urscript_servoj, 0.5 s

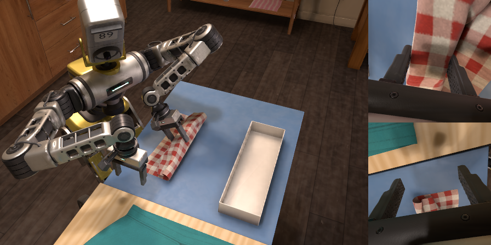R joints 104 48 -83 105 -76 104 -52, 414 -201 892, -1 0 -100, -94 -35 1, 80. L joints 125 14 -116 133 -99 79 48, 349 78 805, 50 20 -84, -79 -30 -54, 50. Torso joints 221. Base. Camera 995 -549 1726, -52 52 -68, 71 71 0
servoj([1.8104, 0.8400, -1.4532, 1.8312, -1.3224, 1.8147, -0.9007]) # right
rq_move(70) # right
servoj([2.1813, 0.2375, -2.0220, 2.3270, -1.7235, 1.3819, 0.8315]) # left
rq_move(139) # left
set_torso([0.221])
set_base([0.000, 0.000, 0.0000])

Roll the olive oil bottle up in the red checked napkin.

servoj([1.8121, 0.8387, -1.4524, 1.8292, -1.3211, 1.8163, -0.9010]) # right
servoj([2.1687, -0.1793, -2.1700, 2.3743, -1.9423, 1.6894, 1.3192]) # left
rq_move(116) # left
set_torso([0.220])
